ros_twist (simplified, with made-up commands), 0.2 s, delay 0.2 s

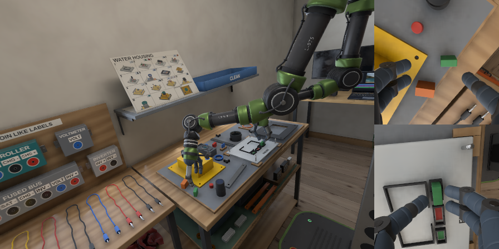R 396 19 74, -8 -3 -100, -100 0 8, 21, tips 0 -19 145, 12 19 147, -12 19 146. L 443 531 94, 1 -2 -100, -43 90 -3, 68, tips 0 43 145, 12 -42 147, -12 -42 147. Base. Camera -70 932 586, 74 -58 -35, -66 -74 -16

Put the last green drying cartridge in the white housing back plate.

right_twist: {linear: {x: 0.110, y: -0.201, z: 0.106}, angular: {x: 0.03, y: -0.08, z: -0.20}}
right_gripper: {position: 0.023}
right_thumb: {thumb_x: 0.000, thumb_y: 0.000, thumb_z: 0.000}
right_index: {index_x: 0.000, index_y: 0.000, index_z: 0.000}
right_middle: {middle_x: 0.000, middle_y: 0.000, middle_z: 0.000}
left_twist: {linear: {x: 0.000, y: -0.005, z: 0.002}, angular: {x: -0.03, y: 0.00, z: 0.05}}
left_gripper: {position: 0.068}
left_thumb: {thumb_x: 0.000, thumb_y: 0.000, thumb_z: 0.000}
left_index: {index_x: 0.000, index_y: 0.000, index_z: 0.000}
left_middle: {middle_x: 0.000, middle_y: 0.000, middle_z: 0.000}
cmd_vel: {linear: {x: 0.000, y: 0.000}, angular: {z: 0.00}}
